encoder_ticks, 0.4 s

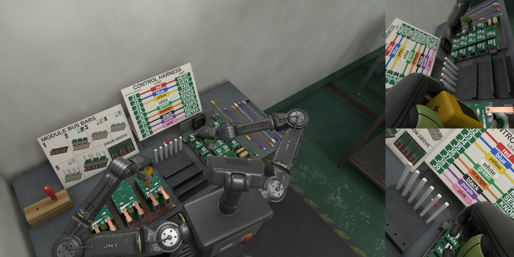R joints 121 52 -123 128 61 -47 64, 448 -135 173, 9 5 -100, 90 43 10, 9, tips 17 30 106, 18 64 108, 6 43 74, -10 40 66, -22 39 59. L joints 116 76 -84 132 111 -70 10, 329 196 288, -1 -3 -100, -63 78 -2, 35, tips 16 -21 124, 22 -71 126, 5 -70 125, -13 -64 122, -27 -66 109. Torso joints 401. Base. Camera -271 324 1339, 55 -31 -78, -43 -90 5
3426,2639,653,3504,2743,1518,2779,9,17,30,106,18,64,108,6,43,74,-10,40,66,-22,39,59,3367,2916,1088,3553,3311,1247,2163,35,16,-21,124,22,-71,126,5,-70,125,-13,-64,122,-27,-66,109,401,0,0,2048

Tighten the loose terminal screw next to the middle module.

3426,2638,653,3504,2744,1518,2779,9,17,29,106,17,64,107,6,44,74,-10,40,66,-21,39,58,3359,2921,1083,3560,3303,1254,2162,20,22,-63,107,21,-45,117,5,-55,119,-13,-64,122,-28,-66,109,401,0,0,2048
